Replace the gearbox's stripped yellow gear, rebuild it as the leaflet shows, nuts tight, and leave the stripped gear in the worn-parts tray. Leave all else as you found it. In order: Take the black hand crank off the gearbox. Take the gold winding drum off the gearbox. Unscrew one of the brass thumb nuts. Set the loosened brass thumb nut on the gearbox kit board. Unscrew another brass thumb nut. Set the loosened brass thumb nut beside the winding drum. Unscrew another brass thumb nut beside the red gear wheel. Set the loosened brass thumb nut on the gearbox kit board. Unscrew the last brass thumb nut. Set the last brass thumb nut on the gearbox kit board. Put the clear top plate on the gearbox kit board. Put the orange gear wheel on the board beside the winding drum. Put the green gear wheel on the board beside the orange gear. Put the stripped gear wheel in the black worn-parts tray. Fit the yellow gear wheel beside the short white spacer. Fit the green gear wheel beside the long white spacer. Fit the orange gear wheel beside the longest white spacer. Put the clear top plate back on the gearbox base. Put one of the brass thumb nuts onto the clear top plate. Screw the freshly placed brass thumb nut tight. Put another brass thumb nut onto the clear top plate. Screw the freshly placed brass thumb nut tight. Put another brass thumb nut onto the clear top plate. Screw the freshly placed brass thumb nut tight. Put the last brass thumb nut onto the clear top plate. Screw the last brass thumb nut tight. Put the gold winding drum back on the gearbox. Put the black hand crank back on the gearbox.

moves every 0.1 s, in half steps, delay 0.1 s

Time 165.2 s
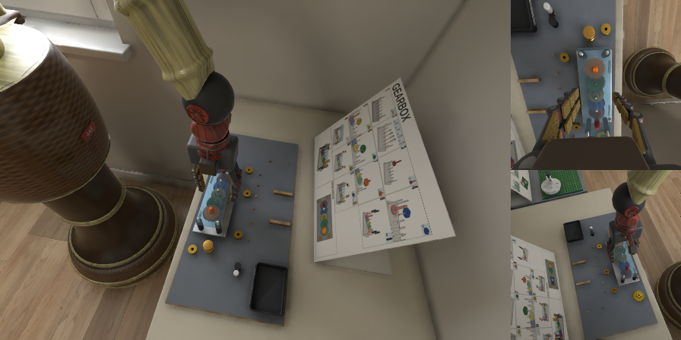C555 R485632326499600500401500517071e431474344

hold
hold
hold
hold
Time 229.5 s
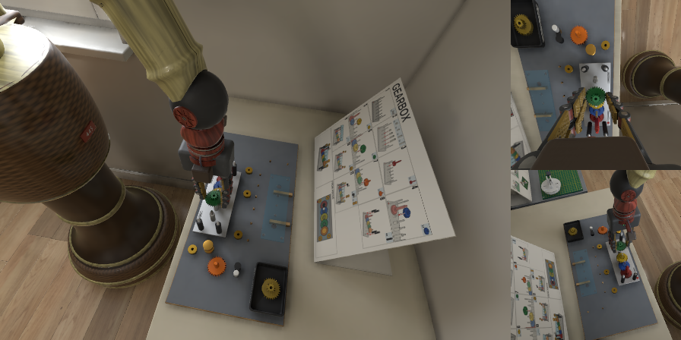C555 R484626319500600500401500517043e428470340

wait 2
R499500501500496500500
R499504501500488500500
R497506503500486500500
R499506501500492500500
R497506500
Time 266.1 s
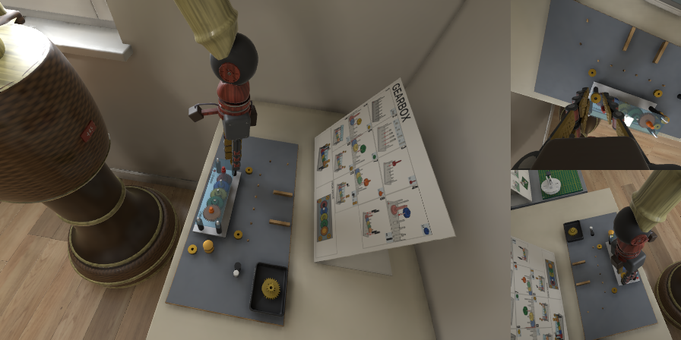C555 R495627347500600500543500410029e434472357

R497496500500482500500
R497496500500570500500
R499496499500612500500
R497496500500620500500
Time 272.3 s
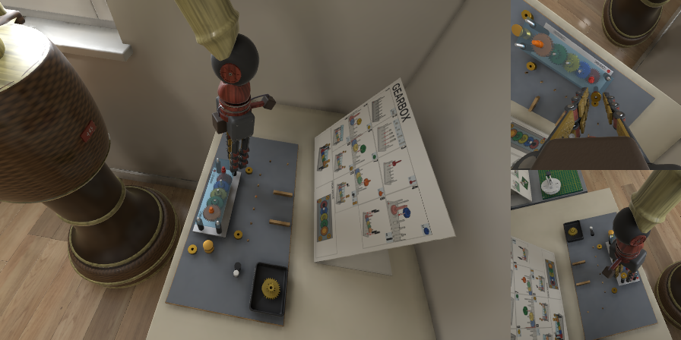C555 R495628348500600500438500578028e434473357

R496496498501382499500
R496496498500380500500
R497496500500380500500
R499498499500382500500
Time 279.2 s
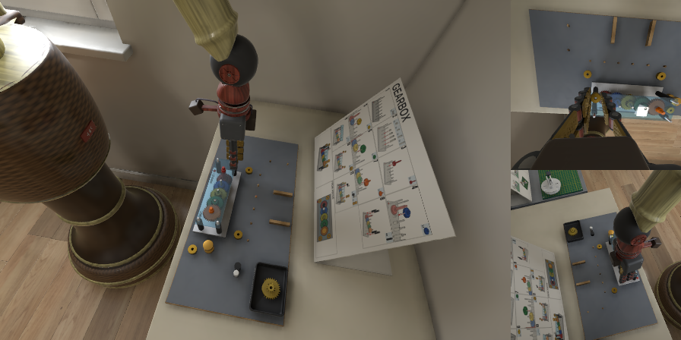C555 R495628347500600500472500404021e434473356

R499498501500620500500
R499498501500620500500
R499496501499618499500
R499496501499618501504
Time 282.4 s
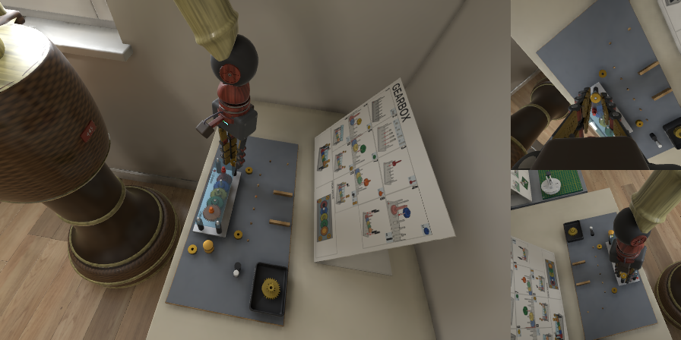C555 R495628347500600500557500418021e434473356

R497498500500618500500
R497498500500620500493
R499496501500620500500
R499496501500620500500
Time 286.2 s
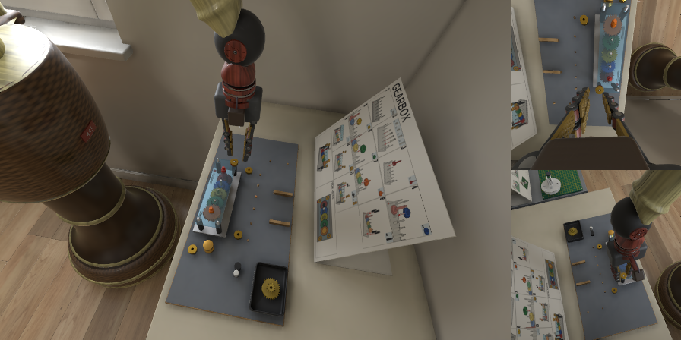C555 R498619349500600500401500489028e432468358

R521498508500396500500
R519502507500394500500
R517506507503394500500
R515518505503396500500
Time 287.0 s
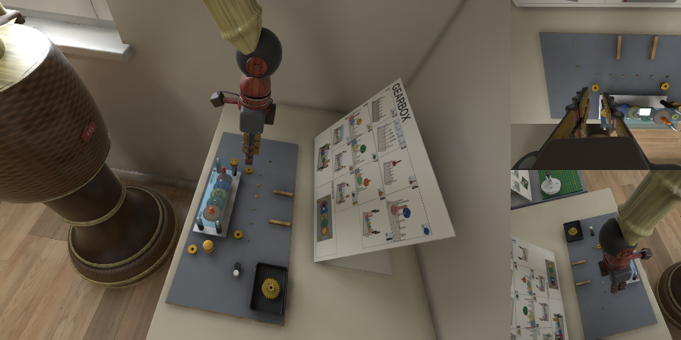C555 R505630352500600499503499400028e440479359

R499546499501478499500
R497530497
R496516498
R497504500
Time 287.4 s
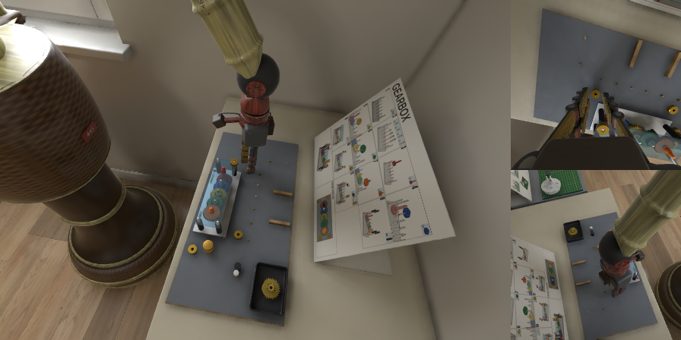C555 R506638352500600500513500401028e443484359

hold
hold
hold
R499502499
R499508499
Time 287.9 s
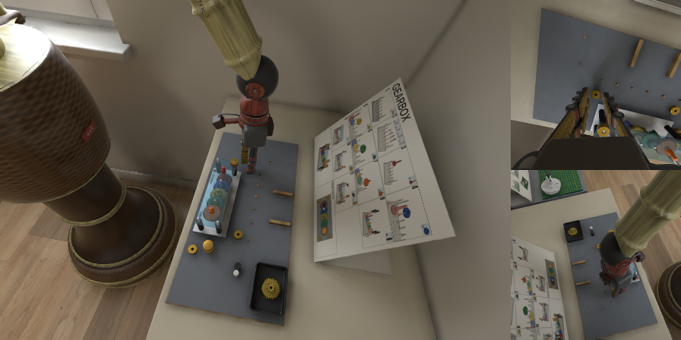C555 R506639352500600500513500401028e443485359

R499516499
R499518499
R497516500
R497510500500500500486
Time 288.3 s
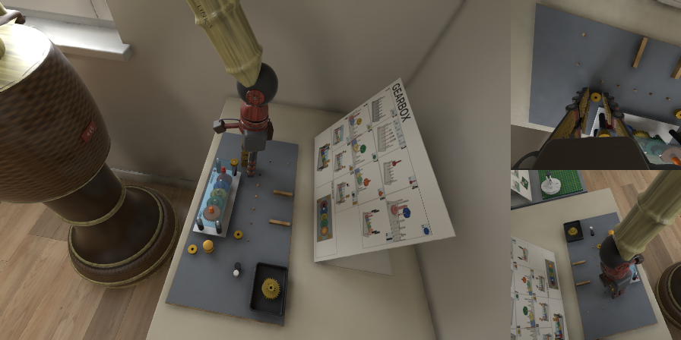C555 R506643352500600500513500401028e445488358

hold
R499498499
hold
hold
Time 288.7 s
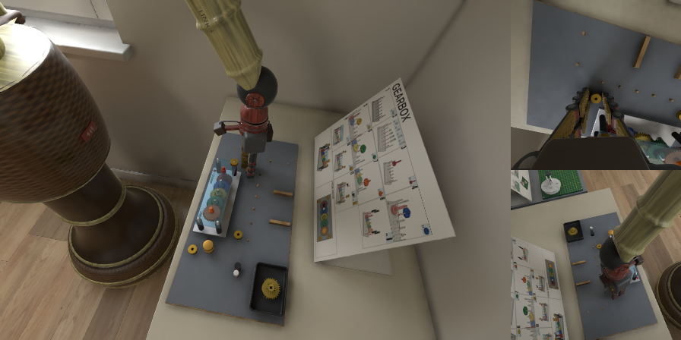C555 R506644352500600500513500401023e445489359

hold
hold
hold
R499496499500500500492
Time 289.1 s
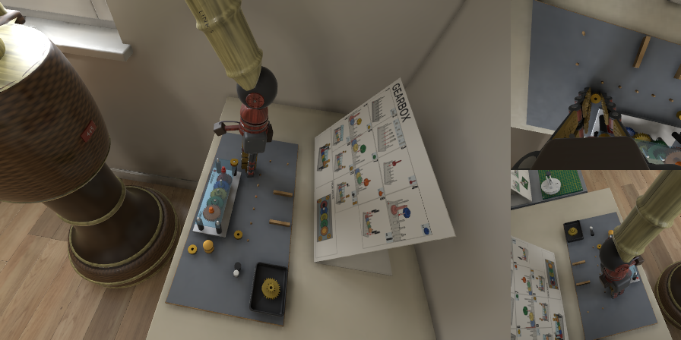C555 R506644352500600500513500401020e445489358

hold
hold
hold
hold
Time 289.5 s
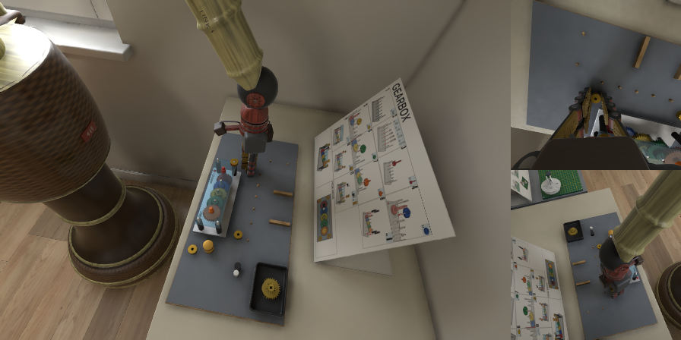C555 R506644352499600500513500401020e445489359

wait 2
R497486500
R497474500
R499456499
R497440497
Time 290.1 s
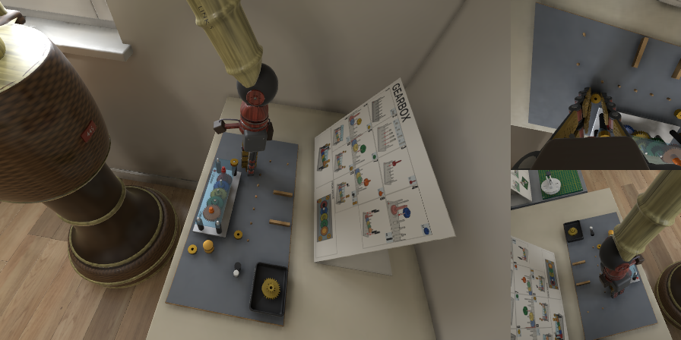C555 R506641352500600500513500401020e443485359

R497430497500496500500
R494430500500486500500
R492432500500458500500
R485438498501428501500
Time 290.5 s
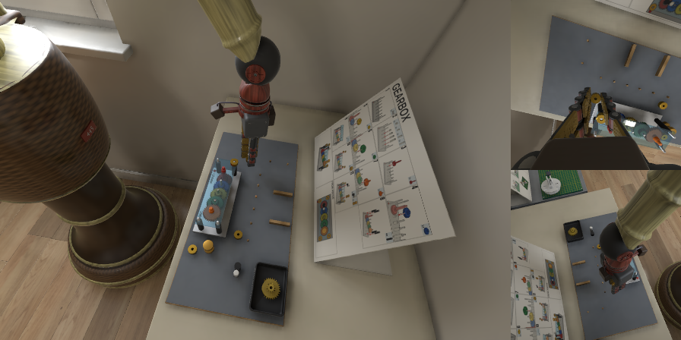C555 R505626352501600500522500402020e437474359

R478456496501408501500
R472474496500398500500
R461488495500394500500
R455494495500394500500
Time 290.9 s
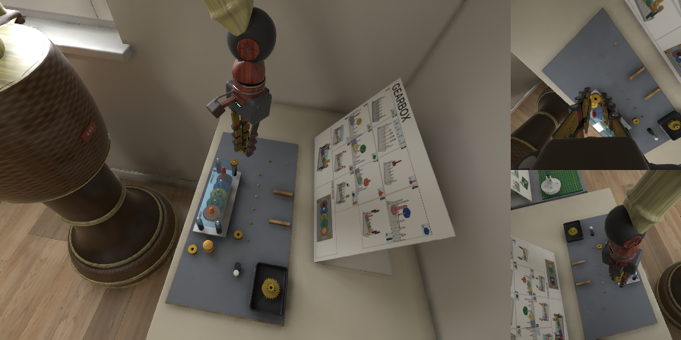C555 R500619351501600500580499440020e432468359

R452496495500396500500
R452496495500396500500
R455498495501394501500
R461500495500394503500
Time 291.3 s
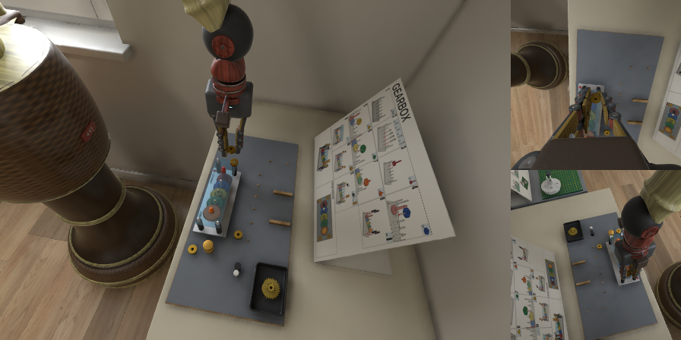C555 R490618350501600500599499515020e428464358

R469504495500394500500
R475510496500400500500
R482516498500424500500
R490516498500450500500
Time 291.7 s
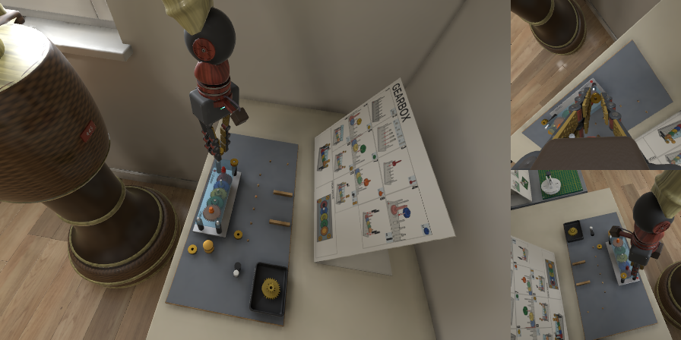C555 R484621349500600500562500579020e427464358

R494512500500476500500
R496506498
hold
R497496500501500499500
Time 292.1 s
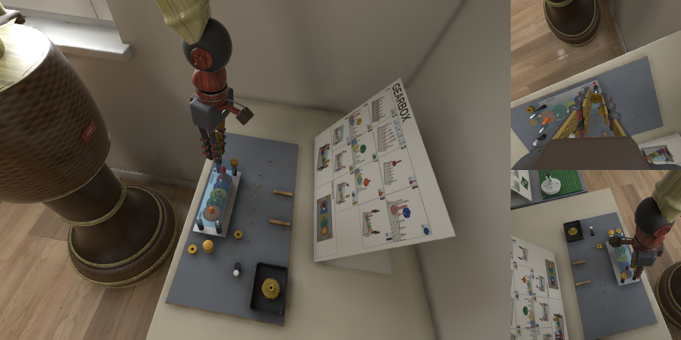C555 R483624349500600500548501587020e428465358

hold
hold
hold
hold
hold
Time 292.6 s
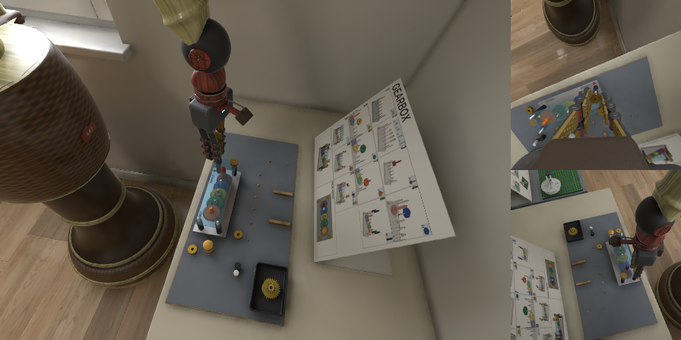C555 R483623349500600500548500588020e427465358

R499498499500498500500
R497504500
R497506500
R499506499
R499506499
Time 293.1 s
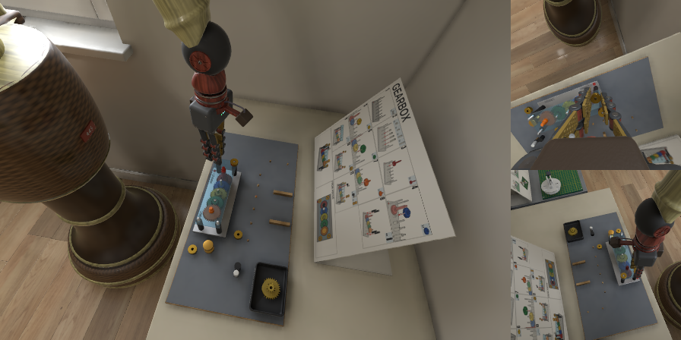C555 R483625349500600500548500588020e428467357

R496508498
R497508500
R497508500
R497504500
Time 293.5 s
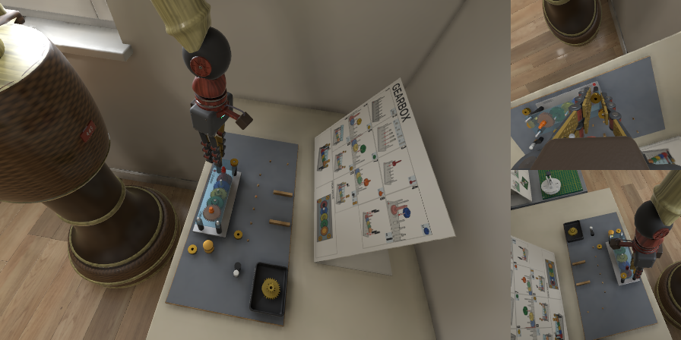C555 R483627350500600500548500588020e430468357

R499500499
R499496499
hold
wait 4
R499496499500550500506
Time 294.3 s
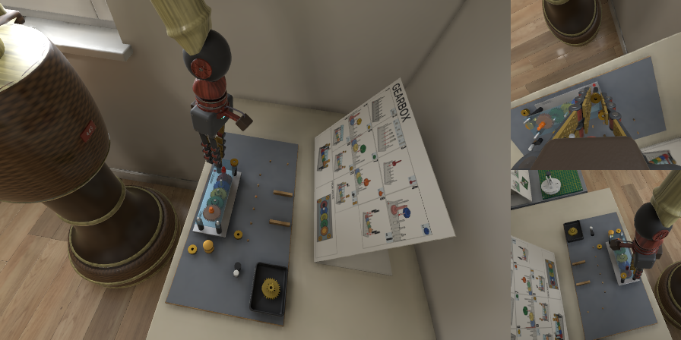C555 R483628350500600500548500588020e430468357

R499496499500600500500
R497496497500618500500
R497496497500618500500
R497496497499618501500
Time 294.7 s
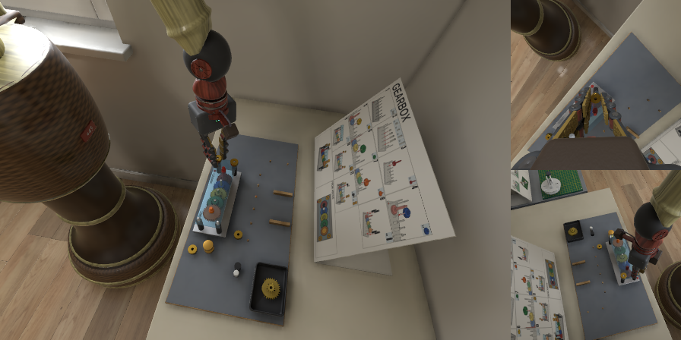C555 R483628350500600500593500536020e430468357

R497496497499618501500
R496496498499618501500
R496496498500618500500
R496496498500618500500
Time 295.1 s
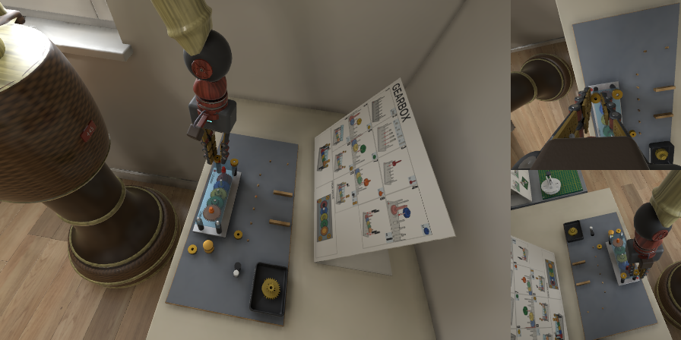C555 R483628349500600500587500450021e430468357

R496496498500618500500
R496496498499618501500
R496496498499618501500
R496496498500618500500
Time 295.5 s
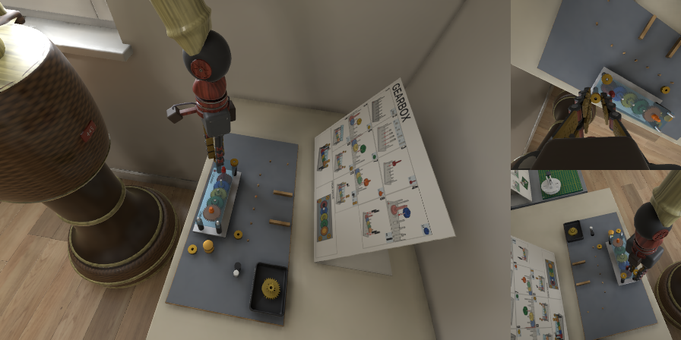C555 R483628349500600500516500401021e430468357

R496498498500620500515
R496498498500620500508
R496496501500602500500
R497496500500518500500
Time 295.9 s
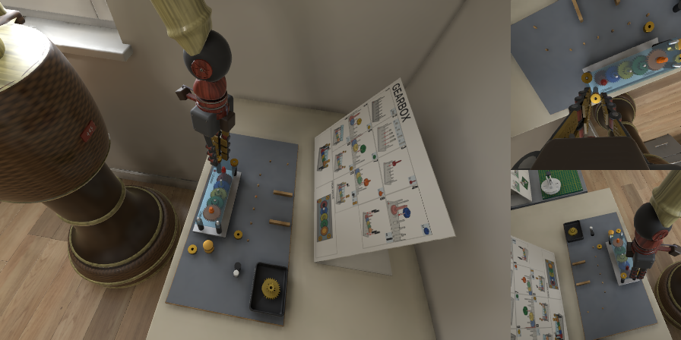C555 R483628349500600500434500425021e430468357

R497496500500430500500
R497496500500390500500
R497496500500382500500
R500496500500380500500
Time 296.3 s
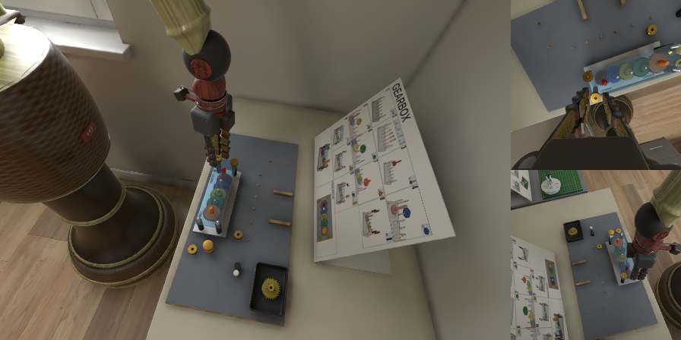C555 R483628349500600500476500403029e429468357

R500498500501380499500
R499498499501382501500
R497498497500382500500
R499496499501382499500
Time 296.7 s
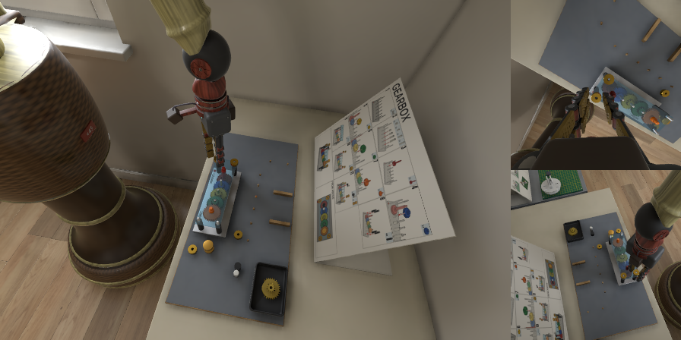C555 R483628349500600500561500421029e430468357

R497496500500382500489
R499496499500380500500
R499496499500398500500
R497496500500482500500
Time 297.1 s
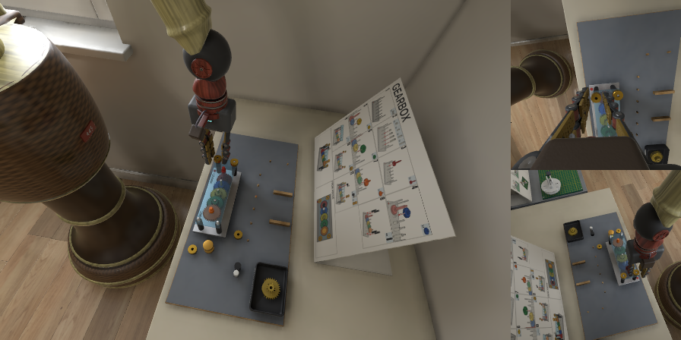C555 R483628349500600500600500498029e430468357

R497496500500570500500
R497498500500610500500
R499498499500618500500
R499498499500618500500
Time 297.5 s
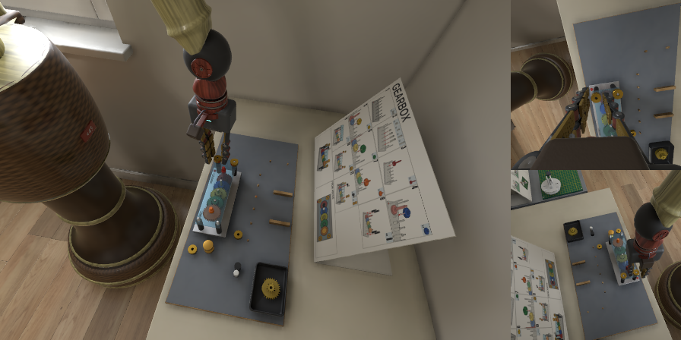C555 R483628349500600500587500450029e430468357

R499496499500618500500
R497496500500618500500
R494496500500618500500
R494496500500618500500
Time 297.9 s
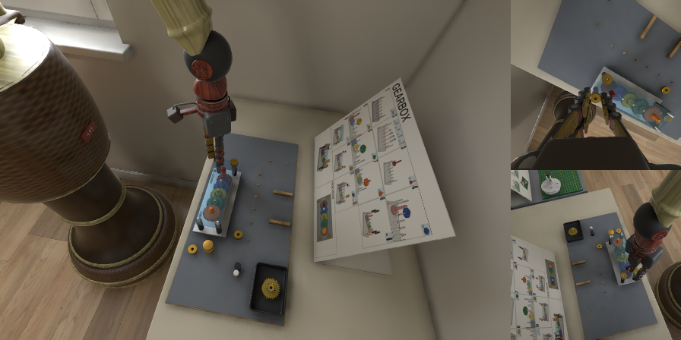C555 R483628349500600500516500401021e430468357

R496496501500620500508
R497496500499620501500
R497496500499602501500
R497496500500518500500
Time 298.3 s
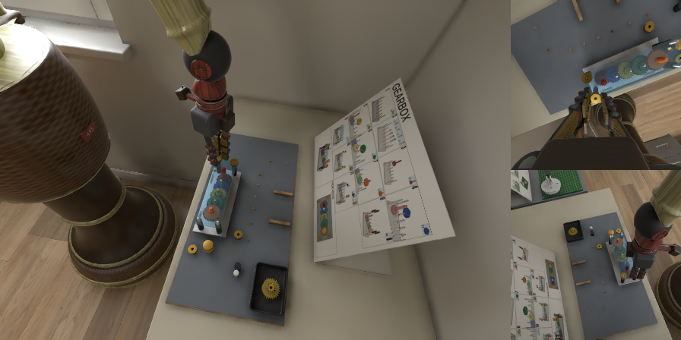C555 R483628349500600500434500425021e430468357

R497496500501430499500
R497496500501390499500
R499498499500382500500
R499498499500382500500
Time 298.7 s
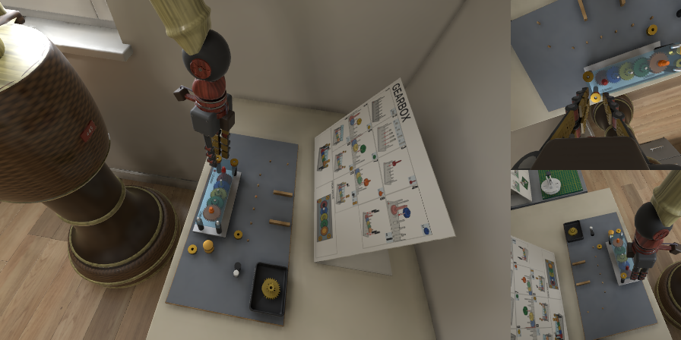C555 R483627349500600500476500403029e430468357

R499498499500382500500
R499496499500382500500
R497496500500380500500
R497496500500380500500
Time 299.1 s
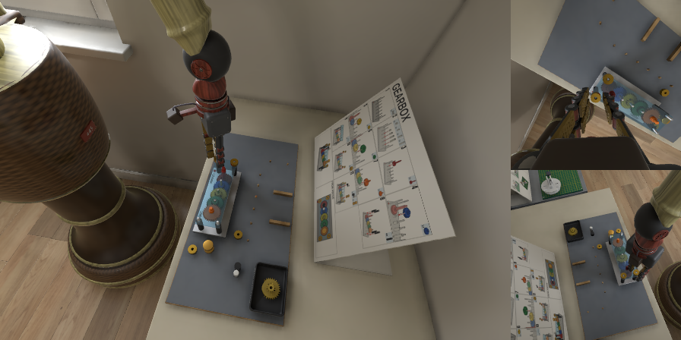C555 R483628349500600500561500421029e430468357

R497498500500382500500
R499498499501382499500
R499496499503382500500
R499496499500382500500
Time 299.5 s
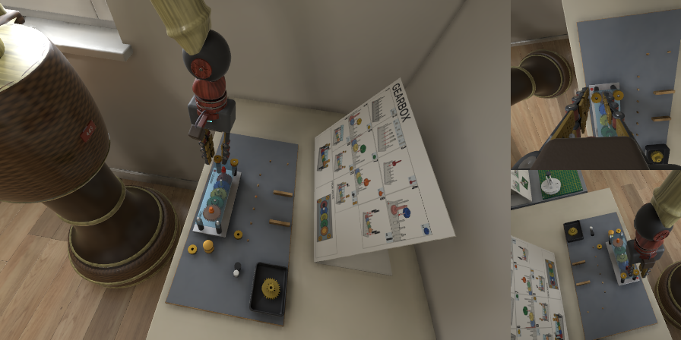C555 R483628349500600500600500498029e430468357

R499496499500382500489
R497498500500382500500
R499496499501390499500
R497496500500432500500
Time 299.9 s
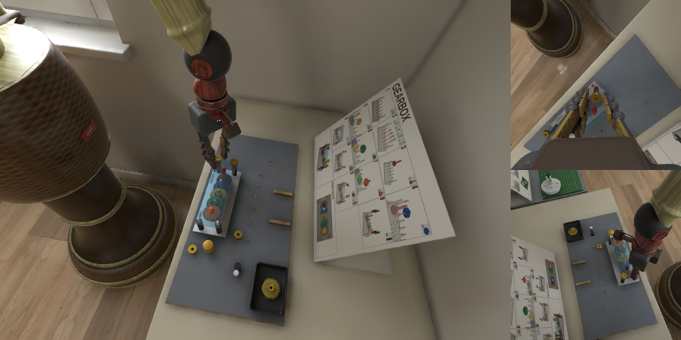C555 R483628349500600500564500577029e430468357

R497496500500476500500
hold
hold
hold
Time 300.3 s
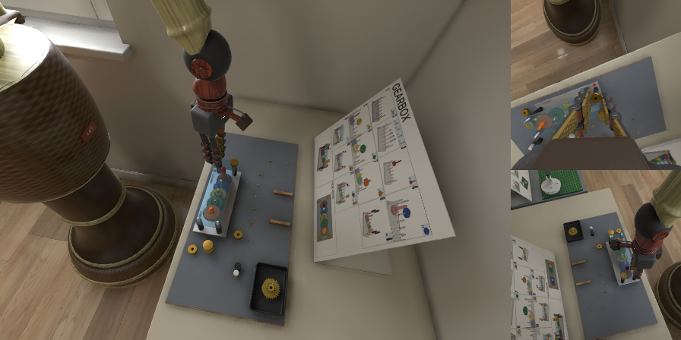C555 R483628349500600500548500588021e430468357

R497498497500500500496
hold
hold
R497498497500550500500
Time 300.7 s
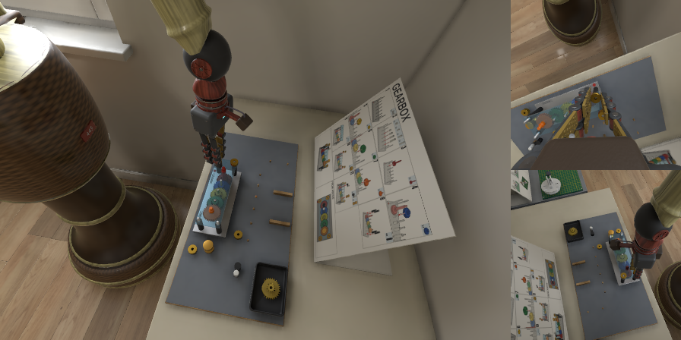C555 R483628349500600500547500588020e430468357

R499498499500600500500
R497498497500618500500
R496498498500618500500
R496498498499618501500
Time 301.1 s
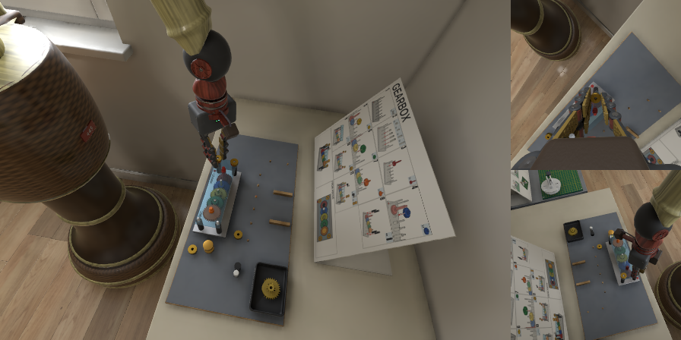C555 R483628349500600500593500537020e430468357

R496498498499618501500
R496498498500618500500
R496498498500620500500
R496498498500620500500
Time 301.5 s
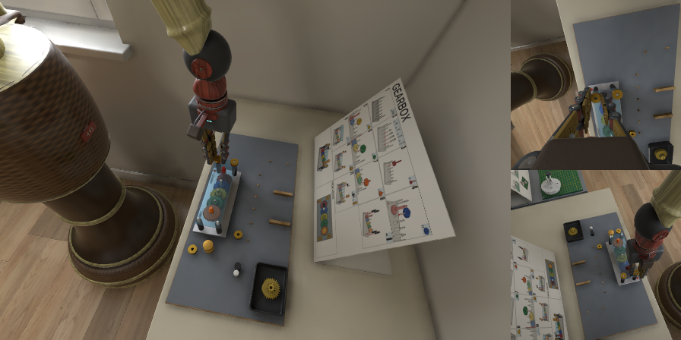C555 R483628349500600500587500450020e430468357

R496498498500618500500
R496498498500618500500
R497498500500618500500
R497498500500618500500
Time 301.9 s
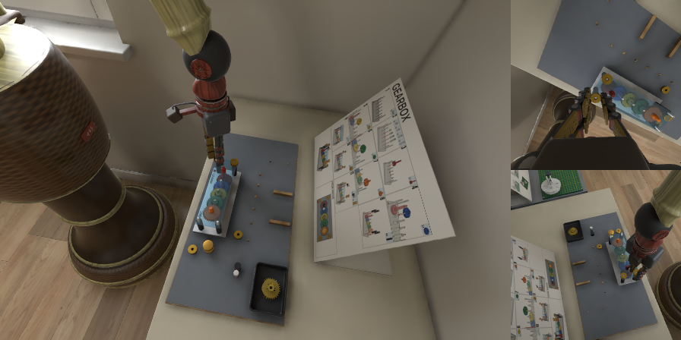C555 R483628349501600500515500401020e430468357

R497498500500618500515
R497498500500618500508
R497498500500602500500
R497496500500520500500
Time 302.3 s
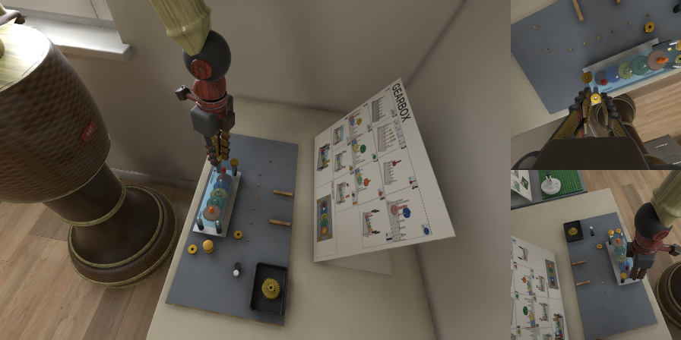C555 R483628349500600500434500425024e430468357

R499496499500432500500
R499496499500390500500
R499496499500380500500
R499496499503380500500
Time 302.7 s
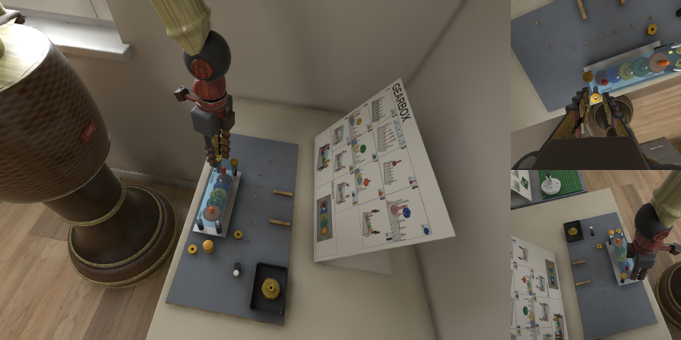C555 R483628349500600499476499403028e430468357

R499498499503382500500
R499498499500382500500
R497496500500382500500
R497496500500382500500
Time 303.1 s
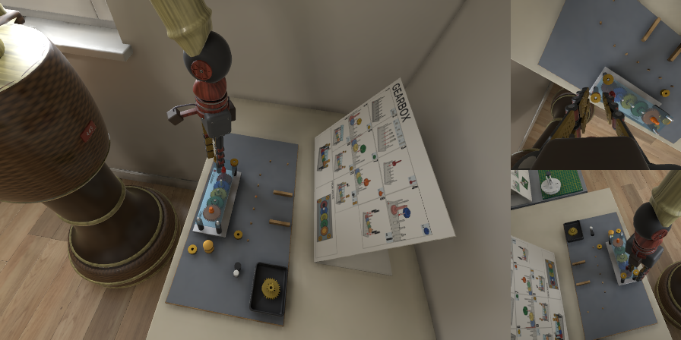C555 R483628349500600500561500421028e430468357

R497496500501382499500
R497498500501382499500
R499496499500382500500
R499496499500382500500
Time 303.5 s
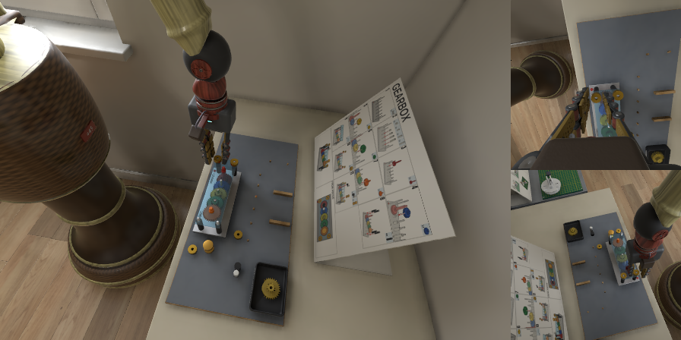C555 R483628349500600500600500498028e430468357

R499496499501382499489
R497498500501382499500
R497498500500398500500
R497496500500480500500
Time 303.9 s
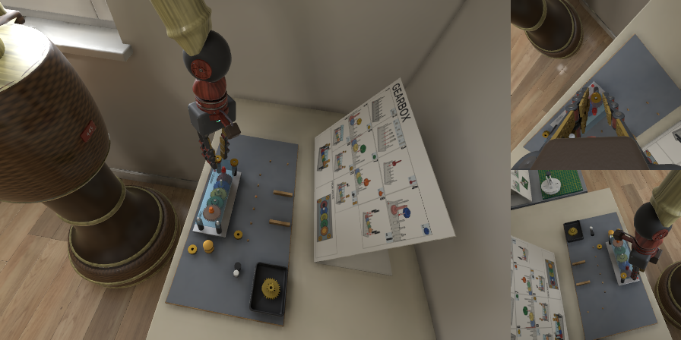C555 R483628349500600500565500576027e430468357

R499496499500570500500
R499496499500612500500
R497496497500618500500
R497496497500618500496
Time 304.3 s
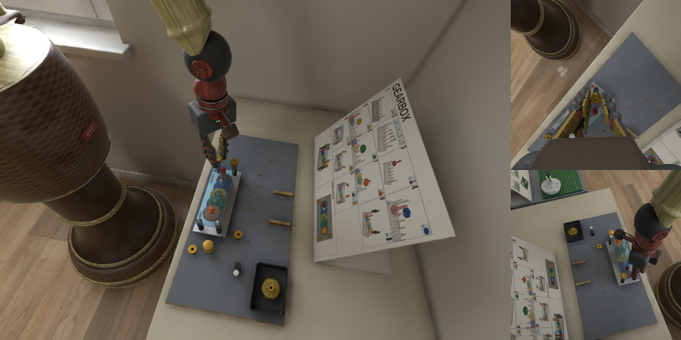C555 R483628350500600500593500537021e430468357

R497496497500618500500
R496496498499618501500
R496496498499618501500
R496496498499618501500
